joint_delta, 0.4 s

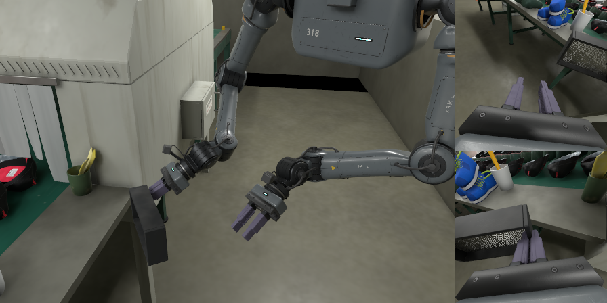R joints -11 33 -39 93 48 -31 -143, 448 -358 81, 79 -36 -50, -42 -91 0, 7. L joints 7 10 -81 86 59 -36 -161, 390 -46 95, 83 -15 -54, -17 -98 0, 32. Torso joints 548. Base. Camera 949 382 691, -67 -58 -46, -66 75 1

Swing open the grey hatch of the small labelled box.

R426618478526408633580493 L500500500499501500500500 B500500500
